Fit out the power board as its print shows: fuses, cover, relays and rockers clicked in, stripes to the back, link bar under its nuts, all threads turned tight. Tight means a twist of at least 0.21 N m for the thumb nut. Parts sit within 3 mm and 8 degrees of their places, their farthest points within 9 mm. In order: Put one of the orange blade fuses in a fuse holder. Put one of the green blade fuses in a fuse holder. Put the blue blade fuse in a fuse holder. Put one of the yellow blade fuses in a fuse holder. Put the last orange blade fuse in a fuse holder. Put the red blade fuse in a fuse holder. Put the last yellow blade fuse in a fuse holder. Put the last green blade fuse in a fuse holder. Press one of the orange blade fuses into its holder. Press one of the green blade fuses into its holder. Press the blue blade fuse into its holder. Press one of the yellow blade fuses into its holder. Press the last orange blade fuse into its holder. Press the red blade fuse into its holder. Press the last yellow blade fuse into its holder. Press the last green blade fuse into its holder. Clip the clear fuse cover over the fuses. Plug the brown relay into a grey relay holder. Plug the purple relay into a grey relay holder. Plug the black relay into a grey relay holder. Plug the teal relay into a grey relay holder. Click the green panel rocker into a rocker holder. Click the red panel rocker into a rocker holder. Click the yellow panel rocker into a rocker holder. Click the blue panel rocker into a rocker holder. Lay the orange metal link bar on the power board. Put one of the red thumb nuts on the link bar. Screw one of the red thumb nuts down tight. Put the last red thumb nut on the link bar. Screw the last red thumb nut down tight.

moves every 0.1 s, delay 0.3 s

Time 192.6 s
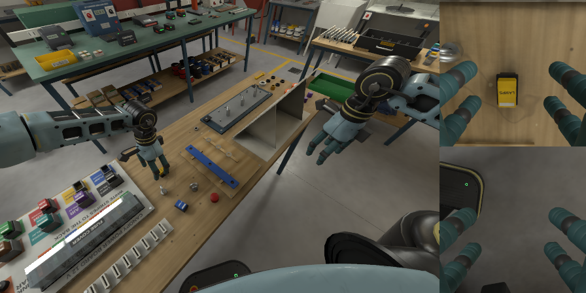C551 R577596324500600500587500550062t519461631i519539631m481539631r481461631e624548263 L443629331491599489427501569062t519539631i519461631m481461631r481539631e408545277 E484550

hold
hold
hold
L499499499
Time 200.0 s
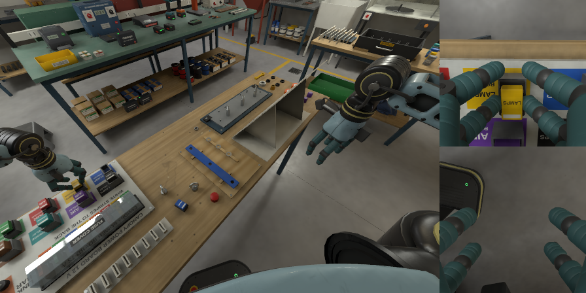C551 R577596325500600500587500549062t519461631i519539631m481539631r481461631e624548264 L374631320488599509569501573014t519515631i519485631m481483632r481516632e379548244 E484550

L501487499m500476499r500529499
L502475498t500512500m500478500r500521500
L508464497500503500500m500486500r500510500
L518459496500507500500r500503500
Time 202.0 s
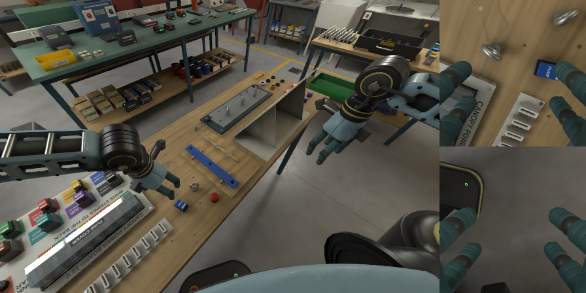C551 R577596325500600500587500550062t519461631i519539631m481539631r481461631e624548264 L460616305504599513593501464071t519544631i519457631m481456631r481544631e392537262 E484550

L506530497500503499500
L501521498
L500510498
hold
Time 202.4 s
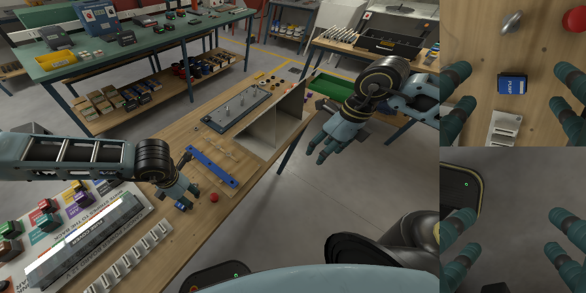C551 R577596325500600500587500549062t519461631i519539631m481539631r481461631e623548264 L472625303506599512587501450071t519544631i519457631m481456631r481544631e401540272 E484550

hold
hold
hold
hold
hold
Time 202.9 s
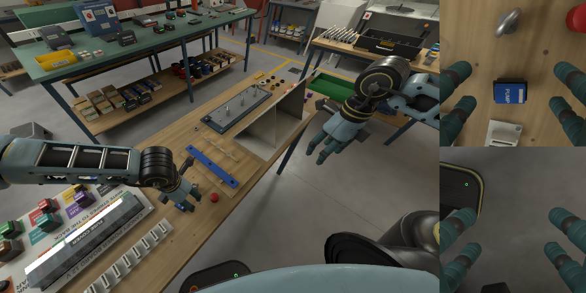C551 R577596325500600500587500549062t519461631i519539631m481539631r481461631e624548264 L472629303507599512586500449071t519544631i519457631m481456631r481544631e402543273 E484550

L499500499
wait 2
L498505498t500488500i500512500m500512500r500488500
L498509498
L497513498t500488500i500512500m500512500r500488500
L498512499t500488500i500512500m500512500r500488500
L498508499t500488500i500512500m500512500r500488500
Lt500494500i500505500m500507500r500490500
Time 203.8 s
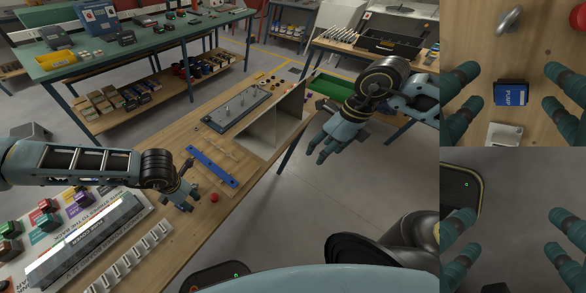C551 R577596325500600500587500549062t519461631i519539631m481539631r481461631e624548264 L472632303507599512586500449049t519532631i519467631m481467631r481534631e402545274 E484550

L499501498t500496500i500505500m500505500r500495500
Lt500497499i500504499m500504499r500497499
L500497499t500491497i500513496m500513496r500488496
L500492499t500486495i500521492m500522492r500479492
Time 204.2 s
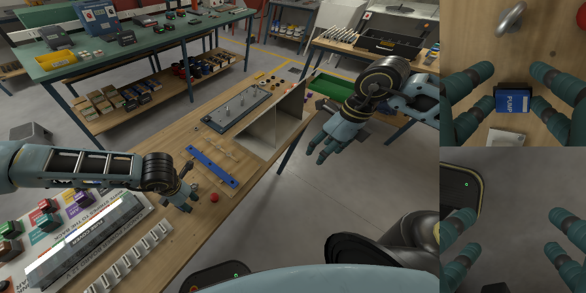C551 R577596325500600500587500549062t519461631i519539631m481539631r481461631e624548264 L471634303507599512586500449030t519522631i519476631m481476631r481524631e402546274 E484550

L499477499t500488495i500519492m500523491r500478491
L498461499t500507502i500492503m500502500r500498500e494478491
L491452503m500502501r500498501e488474485
L481453507500501500500t500510504m500503501r500497501
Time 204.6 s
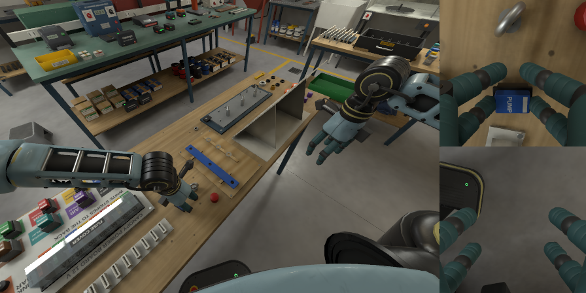C551 R577596325500600500587500549062t519461631i519539631m481539631r481461631e624548264 L471632303507599512586500449004t519511628i519491626m481478631r481522631e402545274 E484550

L464467514499503500500r500495500
L449483521499504500500m500505499
L437494527500505500500m500506498r500494499
L432499529500506500500
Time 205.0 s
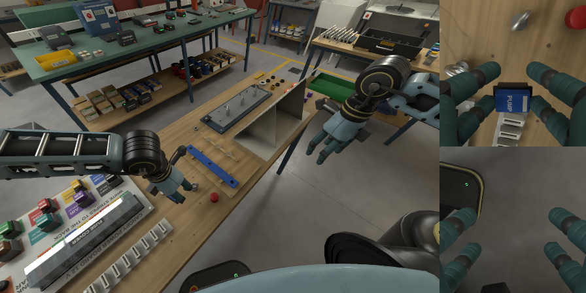C551 R577596325500600500587500549062t519461631i519539631m481539631r481461631e623548264 L465615306507599512585500448024t519520631i519480631m481476632r481523632e396537266 E484550

L429500530500506500500m500507498r500493499
L429500530500506501500r500493498e485507480
L428500530501506501500m500507498r500492498e490506486
L428500530501506501500m500508498
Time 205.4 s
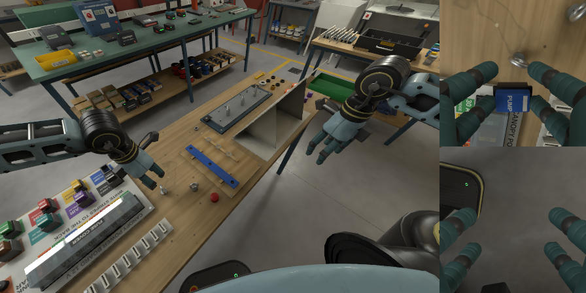C551 R577596325500600500587500549062t519461631i519539631m481539631r481461631e624548264 L443614316509599511582499442025t519520631i519480631m481477632r481523632e387540256 E484550

L428500531501506501500r500491498
L431501530500506501500m500509498r500491497
L439505526500505501500m500509497
L451511521501504501500m500510497r500490497
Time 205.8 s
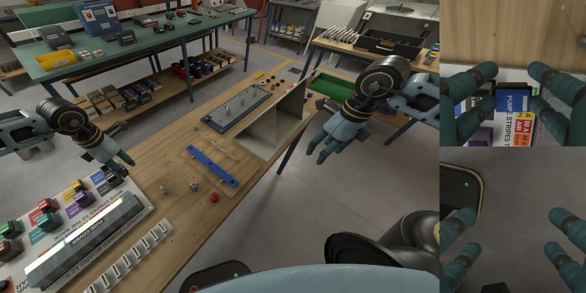C551 R577596325500600500587500549062t519461631i519539631m481539631r481461631e624548264 L417614328510599510577499436025t519520631i519480631m481477632r481523632e384543252 E484550

L468521514r500490497
L482527508501501501500
L493523503m500511497r500489496
L498513500
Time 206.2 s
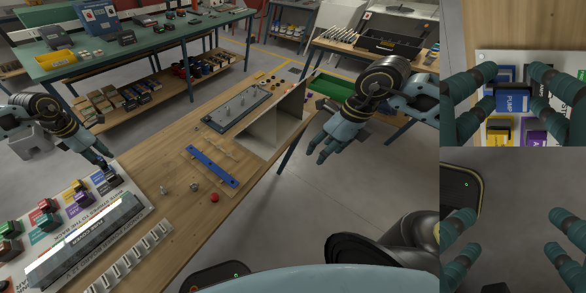C551 R578596325500600500587500549062t519461631i519539631m481539631r481461631e624548263 L399616335511599510574499432025t519520631i519480631m481477632r481523632e385546254 E484550

Lm500512496r500488496
hold
hold
Lm500513496r500487496
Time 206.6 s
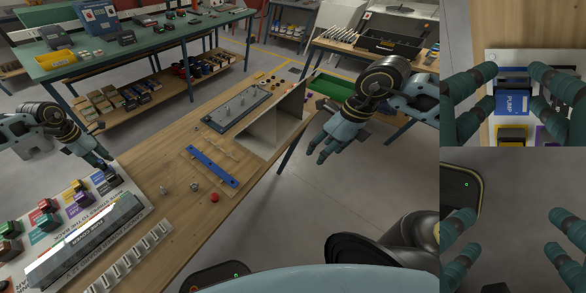C551 R578596324500600500587500549062t519461631i519539631m481539631r481461631e624548263 L396623337510599510573499432025t519520631i519480631m481477632r481523631e386550257 E484550

hold
Lm500514496
Lr500486496
hold
L501499499m500515496
Lr500485496
Lm500515495
Lm500516495
Lr500484495
hold
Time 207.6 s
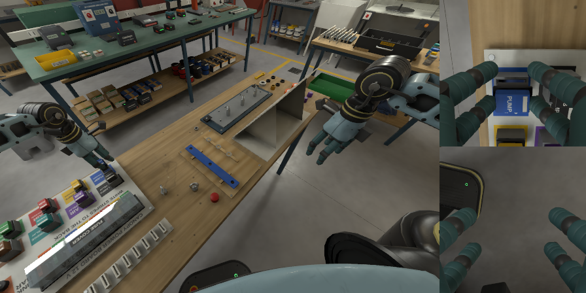C551 R578596325500600500587500549062t519461631i519539631m481539631r481461631e624548264 L397624337510599510573500432025t519520631i519480631m481478631r481523631e386550257 E484550

L499500498m500517495r500483495
L498502498501501500500
L497506498m500517494
L498511499r500482494
L499515499m500518494
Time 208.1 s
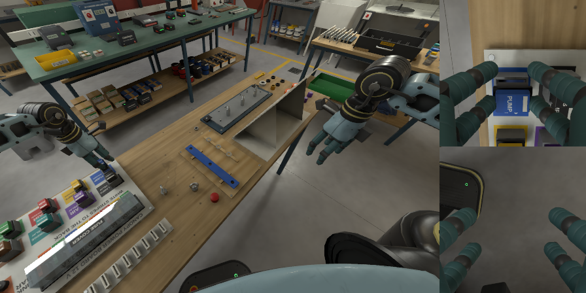C551 R577596325500600500587500549062t519461631i519539631m481539631r481461631e624548264 L396624337510599510573500432025t519520631i519480631m481478631r481523632e386550257 E484550

L500517499
L500517499r500481494
L500517499m500519494
L501516500
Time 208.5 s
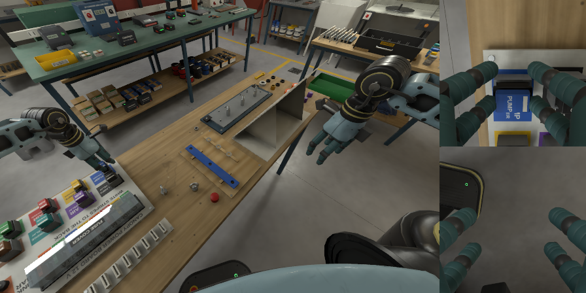C551 R578596325500600500587500549062t519461631i519539631m481539631r481461631e624548264 L396629337510599511573500431025t519520631i519480631m481478631r481523632e386552257 E484550

L501518500m500519494r500480494e504505505
L500518500r500481494
Lm500521494r500481494
L499514500
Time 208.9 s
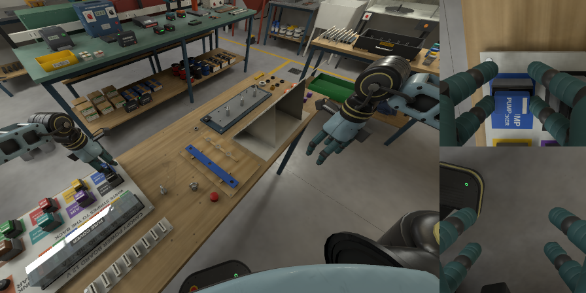C551 R577596325500600501587500549062t519461631i519539631m481539631r481461631e623549265 L395631338509599511573501431025t519520631i519480631m481477631r481521631e386553260 E484550

L497502502500500499500t500501500i500499500r500482495
hold
L498503502m500522494r500482495
Lr500480495
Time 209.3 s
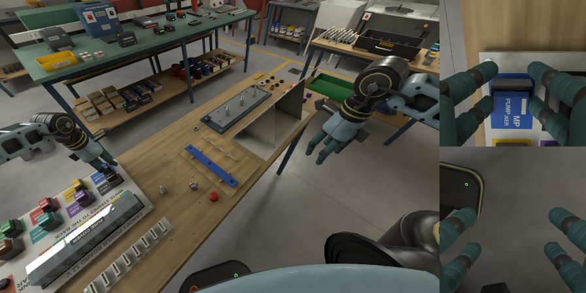C550 R577596325500600501587500549062t519461631i519539631m481539631r481461631e623549265 L395631338508599511573501431025t519520631i519480631m481477631r481521630e386553261 E484550

Lr500479494
L500503500r500478494
hold
L500502499r500477494
L499501499
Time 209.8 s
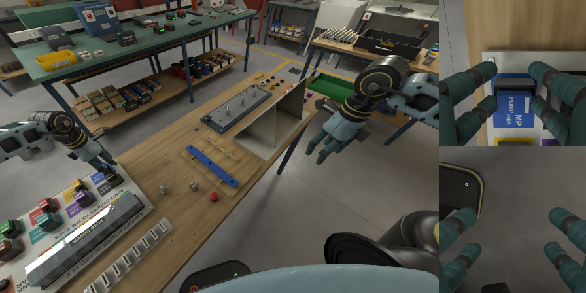C551 R577596325500600500587500549062t519461631i519539631m481539631r481461631e623549265 L395631338509599510573500432027t519521631i519479631m481479631r481524631e387552260 E484550

L499500499r500476493
L499500499
L500499498t500502500i500498500m500517494r500478493
Lt500507500i500493500m500512495r500483494
L499498499m500511495r500484494
L499490499m500510495r500486494
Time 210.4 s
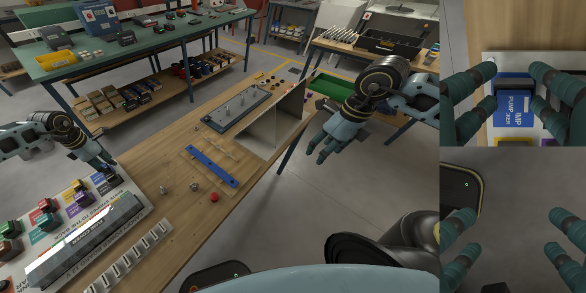C551 R577596325500600500587500549062t519461631i519539631m481539631r481461631e624548264 L395630337509599510573500432027t519521631i519479631m481479632r481523632e387552259 E484550

L499480499m500509496r500487494
L499474499m500508496r500487494
L500475499m500503498r500490495
L500485498m500491502r500509502
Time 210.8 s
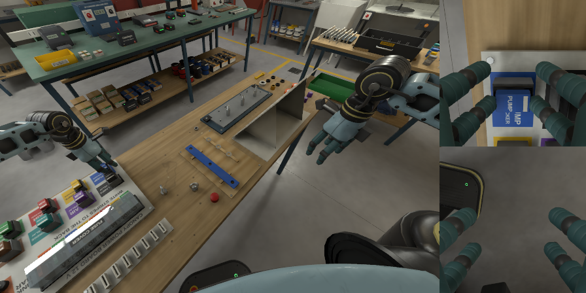C551 R577596325500600500587500549062t519461631i519539631m481539631r481461631e624548264 L396630337509599510573500431039t519528631i519473631m481478631r481523632e387552258 E484550

L500492499m500488503r500515504
Lm500489503r500514504
Lr500509502
hold
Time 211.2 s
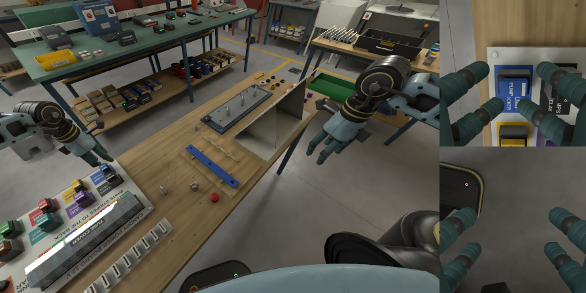C551 R577596325500600500587500549062t519461631i519539631m481539631r481461631e624548264 L395622337509599511573501432040t519528631i519472631m481480629r481516628e386549256 E484550

hold
L500496499
R500500499 L500490499
L499487493500499501500
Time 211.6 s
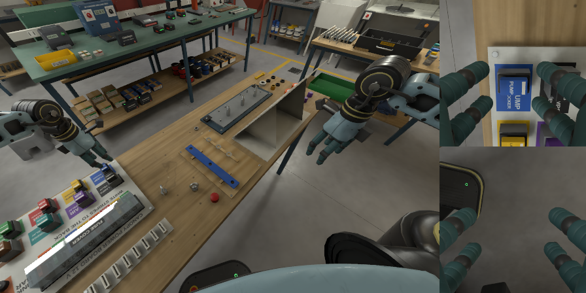C551 R578596324500600500587500549062t519461631i519539631m481539631r481461631e624548264 L396621337509599511573501431040t519528631i519472631m481472631r481527631e386548256 E484550

L498488483499497501500
L495486466498494501500
L492482448497491502500
L490478434497489502500
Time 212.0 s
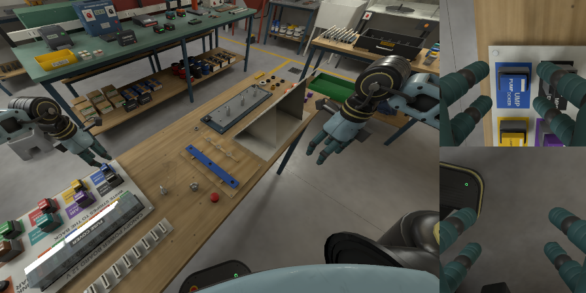C551 R578596325500600500587500549062t519461631i519539631m481539631r481461631e624548263 L395618335509599511573501432040t519528631i519472631m481472631r481528631e384547254 E484550

L489476425496488502500
L489474422495487502500
L489474421494487502500
L489474422494486502500
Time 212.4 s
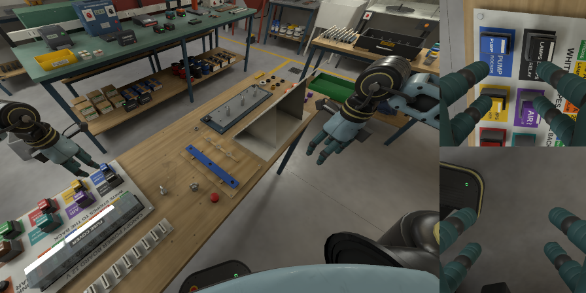C551 R578596324500600500587500549062t519461631i519539631m481539631r481461631e624548263 L393613321505599509579501439040t519528631i519472631m481472631r481528631e378545240 E484550

L489475423494486501500
L490478432495488501500
L492482444495491501500
L494488463496494501500
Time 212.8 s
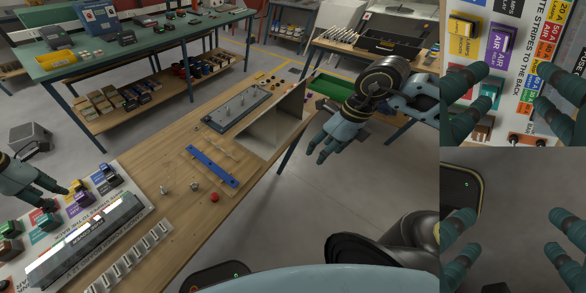C551 R578596325500600500587500549062t519461631i519539631m481539631r481461631e624548264 L389603293502600506588501453040t519528631i519472631m481472631r481528631e374549215 E484550

L497493480e505510489
hold
L500499497
hold
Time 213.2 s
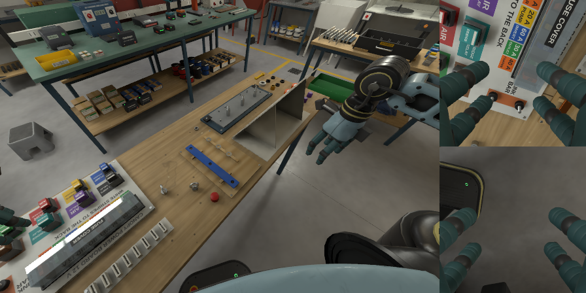C551 R577596325500600500587500549062t519461631i519539631m481539631r481461631e624548265 L386597273500600502593501464040t519528631i519472631m481472631r481528631e378557198 E484550

hold
hold
hold
B495501502
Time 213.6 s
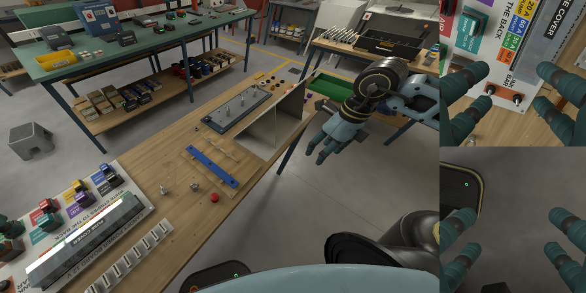C551 R577597325500600500587500549062t519461631i519539631m481539631r481461631e624548264 L385597271500600500594500465040t519528631i519472631m481472631r481528631e378559196 E484550

B483504505
B468506509
B455509512
B447510515
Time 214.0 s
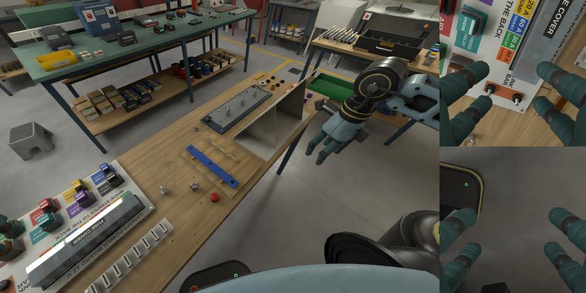C551 R577597325500600500587500549062t519461631i519539631m481539631r481461631e624548264 L385597271500600500594500465040t519528631i519472631m481472631r481528631e378559196 E484550

B443511516
B445511515
L500501504 B451510513
B461508511
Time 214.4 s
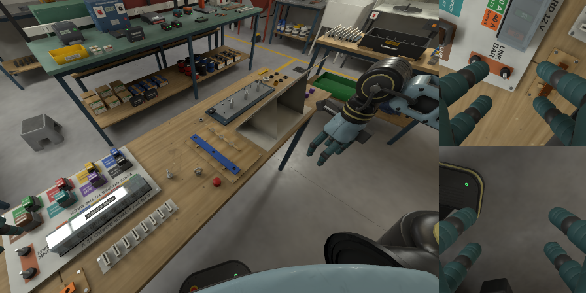C551 R578597324500600500587500549062t519461631i519539631m481539631r481461631e624548263 L386596270499600500594501465040t519528631i519472631m481472631r481528631e379559195 E484550

B475505507
B490503503
B499506503
B501515507
